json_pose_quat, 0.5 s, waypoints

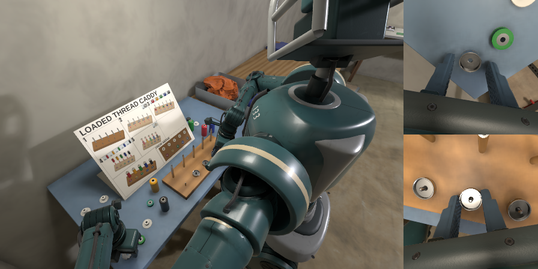R 300 -69 43, 27 13 -95, 41 -91 -1, 28. L 298 411 23, 0 0 -100, -82 -57 0, 44. Base. Camera 13 424 656, 44 -60 -67, -81 -59 0
{"right": {"position": [0.300, -0.069, 0.043], "rotation": [0.037, -0.966, -0.208, -0.147], "gripper": 0.028}, "left": {"position": [0.298, 0.411, 0.023], "rotation": [0.000, -0.885, 0.465, -0.002], "gripper": 0.044}, "base": [0.000, 0.000, 0.000]}

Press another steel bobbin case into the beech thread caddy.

{"right": {"position": [0.300, -0.069, 0.041], "rotation": [0.037, -0.966, -0.208, -0.148], "gripper": 0.017}, "left": {"position": [0.298, 0.411, 0.016], "rotation": [-0.001, -0.886, 0.463, -0.002], "gripper": 0.038}, "base": [-0.001, 0.000, 0.000]}
